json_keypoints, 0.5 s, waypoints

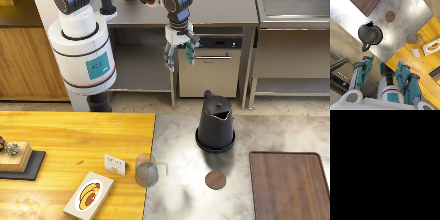R 694 70 448, 0 0 -100, -27 -96 0, 71. Camera 1486 -618 1305, -55 41 -73, 65 76 -6
{"arm": {"points": [694.9, 70.4, 568.4, 706.4, 113.6, 448.2, 682.3, 26.4, 448.7]}}

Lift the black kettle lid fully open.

{"arm": {"points": [798.3, 179.3, 514.2, 813.8, 212.1, 394.2, 783.8, 146.0, 394.2]}}
